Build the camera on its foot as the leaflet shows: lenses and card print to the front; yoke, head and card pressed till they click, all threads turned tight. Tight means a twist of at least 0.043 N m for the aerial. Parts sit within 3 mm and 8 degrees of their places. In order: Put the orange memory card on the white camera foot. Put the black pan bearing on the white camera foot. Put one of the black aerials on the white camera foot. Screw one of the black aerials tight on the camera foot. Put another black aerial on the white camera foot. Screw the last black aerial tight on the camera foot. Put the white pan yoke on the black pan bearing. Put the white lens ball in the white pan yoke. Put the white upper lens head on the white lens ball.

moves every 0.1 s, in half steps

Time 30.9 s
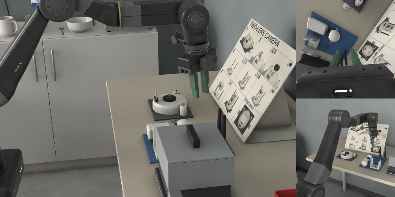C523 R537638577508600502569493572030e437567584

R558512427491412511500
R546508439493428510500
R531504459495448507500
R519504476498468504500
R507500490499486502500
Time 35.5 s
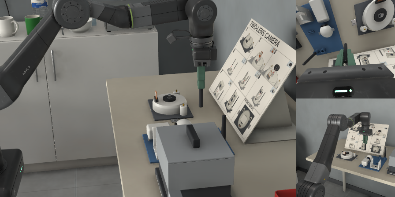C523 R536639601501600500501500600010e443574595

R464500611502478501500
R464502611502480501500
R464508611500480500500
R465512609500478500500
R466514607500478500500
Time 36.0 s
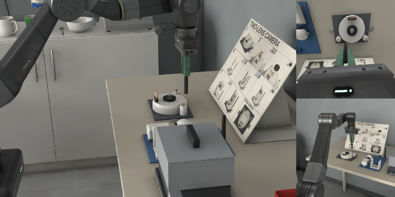C523 R528640628500600500483500599010e437573609

R469514596502482501500
R474512580502486501500
R481508553500490500500
R488504532500492500500
R494500513
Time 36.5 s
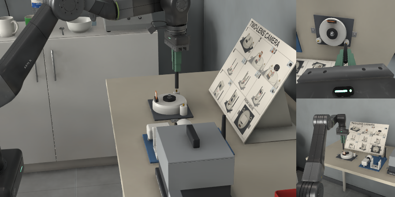C523 R521644650500600500469500595010e435575618

hold
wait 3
R497498497
R498496495
hold
hold
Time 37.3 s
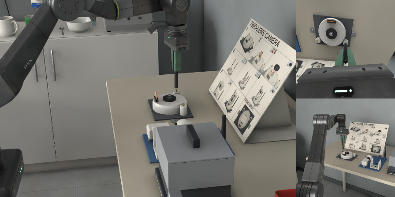C523 R521644650500600500468500595010e435575618

hold
R498500499
R498502499
R499504497
R499506497
R499508497
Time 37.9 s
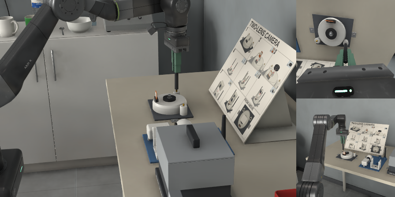C523 R521645650500600500468500595010e435575618

R498510499
R498508499501500498500
R498506499
hold
hold
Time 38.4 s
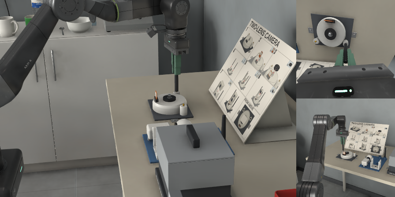C523 R521647650500600500468500595010e435575618

R499500497500550500500
R499500497500600500500
R499500497500618500500
R499500497500620500500
R499500497501620498500
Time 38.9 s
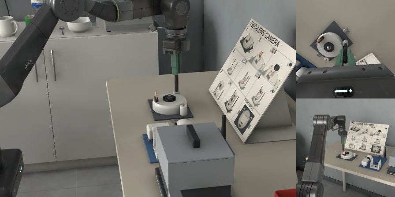C523 R521647650500600500547500588010e435576618

R499500497501620498500
R499500497502622501500
R499500497503622499500
R497500497501620498500
R497500497503620499500
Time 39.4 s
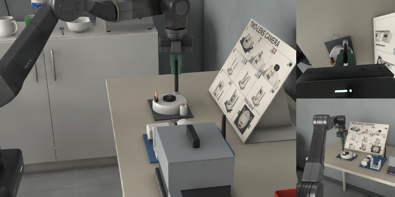C523 R521647651500600500600500496010e435575618

R497500497503620499500
R497500497502620501500
R497500497502620501500
R497500497501620498500
R497500497501620498500
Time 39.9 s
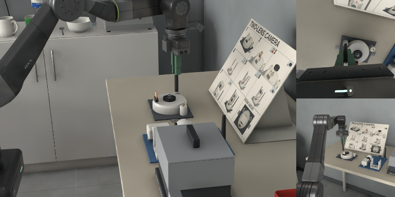C523 R521647650500600500529500404010e435575618

R497500497501622498500
R497500497500622500500
R496500498500620500500
R496500498501620498500
R496500498503620499500
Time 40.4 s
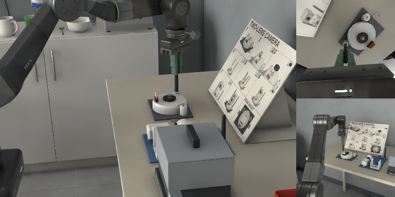C523 R521647650500600500434500425010e435575618

R498500499503620499500
R498500499500620500500
R498500499502620501500
R498500499503620499500
R498500499501620498500
